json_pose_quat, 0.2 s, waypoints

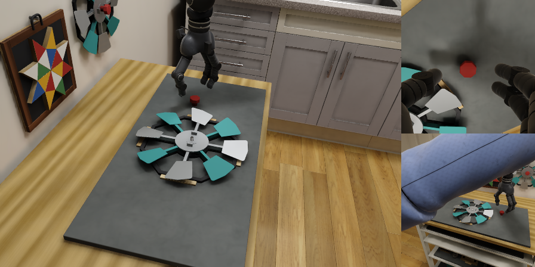R 436 -807 86, -1 0 -100, -94 -33 1, 77, tips 0 -51 176, 15 49 178, -15 49 178. Base. Camera 804 35 609, -34 -72 -61, -92 38 7
{"arm": {"position": [0.436, -0.807, 0.086], "rotation": [0.004, 0.817, -0.577, -0.001], "gripper": 0.077, "thumb": [0.000, -0.051, 0.176], "index": [0.015, 0.049, 0.178], "middle": [-0.015, 0.049, 0.178]}, "base": [0.000, 0.000, 0.000]}

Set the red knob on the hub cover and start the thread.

{"arm": {"position": [0.436, -0.806, 0.085], "rotation": [0.004, 0.817, -0.576, -0.001], "gripper": 0.059, "thumb": [0.000, -0.040, 0.176], "index": [0.015, 0.039, 0.178], "middle": [-0.015, 0.039, 0.178]}}
